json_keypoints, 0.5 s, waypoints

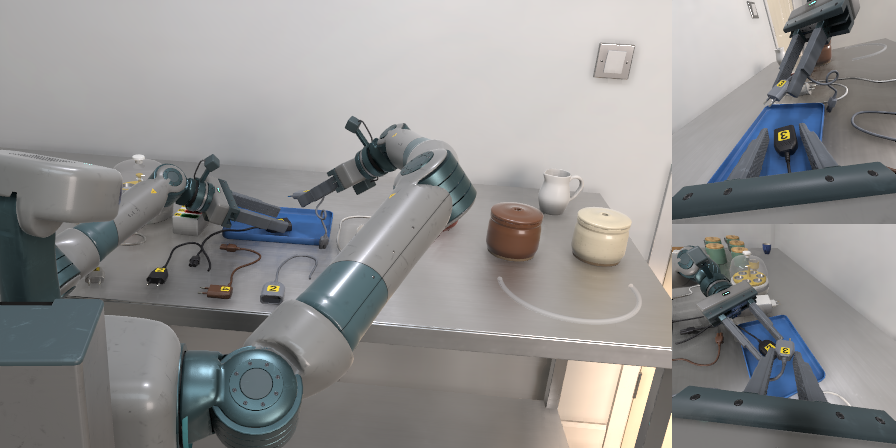R 831 -354 86, 48 62 -62, 78 -62 -2, 34. L 838 -284 31, 27 -88 -39, -96 -24 -12, 56. Camera -668 -240 691, 91 -10 -40, -9 -99 5
{"right": {"points": [774.0, -428.1, 160.0, 810.3, -336.9, 86.0, 852.6, -370.4, 85.1]}, "left": {"points": [805.9, -178.3, 77.8, 801.2, -293.4, 26.8, 874.5, -275.3, 36.1]}}

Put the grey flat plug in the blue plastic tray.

{"right": {"points": [791.6, -428.5, 151.3, 851.1, -359.8, 72.4, 864.7, -374.4, 72.4]}, "left": {"points": [806.4, -178.8, 71.4, 800.5, -294.0, 19.8, 877.1, -275.0, 29.8]}}
